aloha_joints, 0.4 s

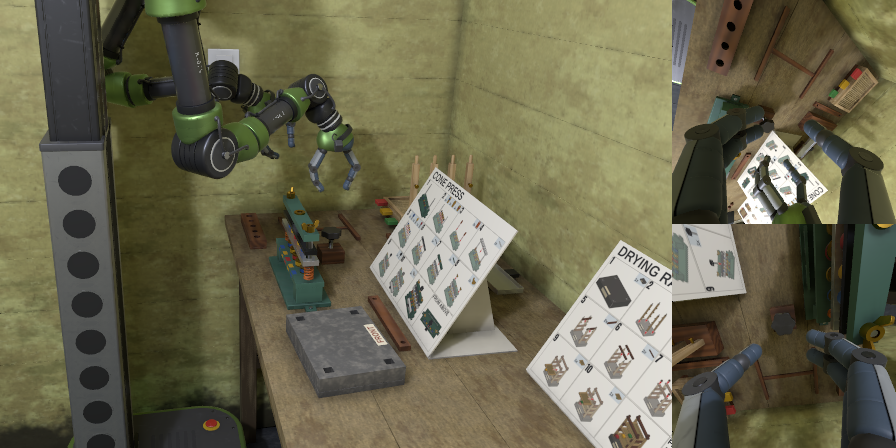R joints -41 5 104 -28 -80 -138, 457 42 207, 0 -2 -100, -100 5 0, 49, tips 0 -33 145, 12 32 147, -12 32 147. L joints -21 -40 140 -43 -52 -117, 354 197 261, 42 -4 -91, 83 43 36, 44, tips 0 31 145, 12 -30 147, -12 -30 146. Torso joints 785. Base. Camera 55 -1466 700, 25 90 -36, 97 -25 5
[-0.365, -0.705, 2.450, -0.748, -0.902, -2.046, 0.35, 0.000, 0.031, 0.145, 0.012, -0.030, 0.147, -0.012, -0.030, 0.146, -0.724, 0.090, 1.809, -0.490, -1.390, -2.414, 0.39, 0.000, -0.033, 0.145, 0.012, 0.032, 0.147, -0.012, 0.032, 0.147, 0.785, 0.000, 0.000, 0.000]

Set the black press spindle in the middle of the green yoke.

[-0.366, -0.706, 2.450, -0.748, -0.903, -2.045, 0.35, 0.000, 0.031, 0.145, 0.012, -0.029, 0.147, -0.012, -0.030, 0.146, -0.727, 0.088, 1.566, -0.507, -1.151, -2.317, 0.39, 0.000, -0.033, 0.145, 0.012, 0.033, 0.147, -0.012, 0.033, 0.147, 0.785, 0.000, 0.000, 0.000]
